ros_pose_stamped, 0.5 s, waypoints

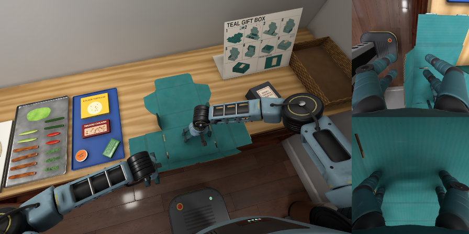R 462 -45 875, 0 0 -100, 1 100 0, 108, tips 19 -62 131, 19 62 131, -19 62 131, -19 -62 131. L 334 193 962, 9 0 -100, 100 -1 9, 54, tips 18 36 131, 19 -35 131, -19 -35 131, -19 35 131. Base. Camera 215 104 1681, 41 -8 -91, -23 -97 -2
right_pose: {position: {x: 0.4616, y: -0.0451, z: 0.8748}, orientation: {x: 0.003, y: 1.000, z: 0.001, w: 0.001}}
right_gripper: {position: 0.1081}
right_thumb: {thumb_x: 0.0186, thumb_y: -0.0622, thumb_z: 0.1309}
right_index: {index_x: 0.0186, index_y: 0.0621, index_z: 0.1312}
right_middle: {middle_x: -0.0186, middle_y: 0.0620, middle_z: 0.1311}
right_ring: {ring_x: -0.0186, ring_y: -0.0624, ring_z: 0.1310}
left_pose: {position: {x: 0.3344, y: 0.1927, z: 0.9621}, orientation: {x: 0.709, y: 0.704, z: 0.030, w: 0.031}}
left_gripper: {position: 0.0543}
left_thumb: {thumb_x: 0.0182, thumb_y: 0.0356, thumb_z: 0.1308}
left_index: {index_x: 0.0186, index_y: -0.0349, index_z: 0.1308}
left_middle: {middle_x: -0.0186, middle_y: -0.0352, middle_z: 0.1309}
left_ring: {ring_x: -0.0186, ring_y: 0.0351, ring_z: 0.1310}
base: {forward: 0.0000, left: 0.0000, turn_left: 0.000}

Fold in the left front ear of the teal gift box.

right_pose: {position: {x: 0.4606, y: -0.0453, z: 0.8684}, orientation: {x: 0.002, y: 1.000, z: 0.001, w: -0.001}}
right_gripper: {position: 0.1054}
right_thumb: {thumb_x: 0.0178, thumb_y: -0.0601, thumb_z: 0.1318}
right_index: {index_x: 0.0186, index_y: 0.0618, index_z: 0.1312}
right_middle: {middle_x: -0.0186, middle_y: 0.0618, middle_z: 0.1310}
right_ring: {ring_x: -0.0186, ring_y: -0.0604, ring_z: 0.1319}
left_pose: {position: {x: 0.3328, y: 0.1932, z: 0.9429}, orientation: {x: 0.706, y: 0.702, z: 0.063, w: 0.063}}
left_gripper: {position: 0.0752}
left_thumb: {thumb_x: 0.0182, thumb_y: 0.0456, thumb_z: 0.1308}
left_index: {index_x: 0.0186, index_y: -0.0459, index_z: 0.1308}
left_middle: {middle_x: -0.0186, middle_y: -0.0452, middle_z: 0.1309}
left_ring: {ring_x: -0.0186, ring_y: 0.0455, ring_z: 0.1310}
